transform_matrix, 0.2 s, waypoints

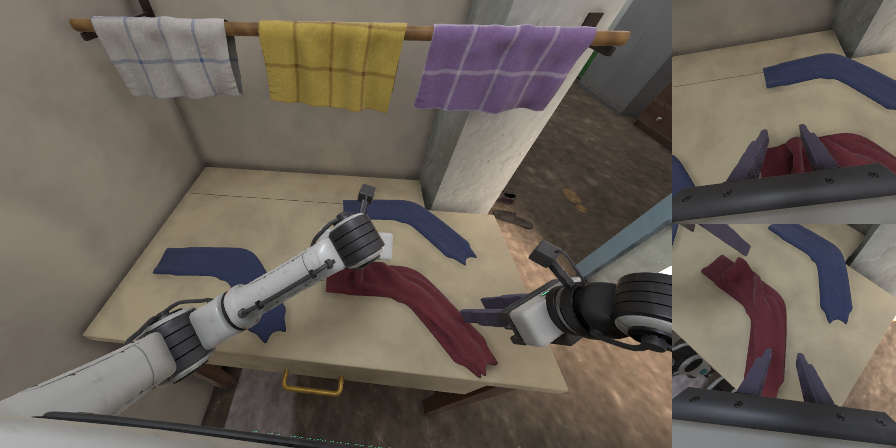R 377 -254 849, 36 23 -91, 53 -85 0, 45. L 506 1 849, 56 0 -83, -1 -100 0, 57. Base. Head 6 49. Camera 148 8 1337, 66 7 -75, 10 -100 0
right matrix: 0.772 0.527 0.356 0.377 0.476 -0.850 0.226 -0.254 0.422 -0.005 -0.907 0.849; gripper: 0.045
left matrix: 0.826 -0.005 0.564 0.506 -0.006 -1.000 0.000 0.001 0.564 -0.003 -0.826 0.849; gripper: 0.057
base: 0.000 0.000 0.000
head: 0.099 0.850

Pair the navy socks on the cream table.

right matrix: 0.778 0.525 0.345 0.415 0.479 -0.851 0.216 -0.260 0.407 -0.002 -0.914 0.849
left matrix: 0.820 -0.005 0.572 0.539 -0.005 -1.000 0.000 0.001 0.572 -0.003 -0.820 0.847; gripper: 0.054
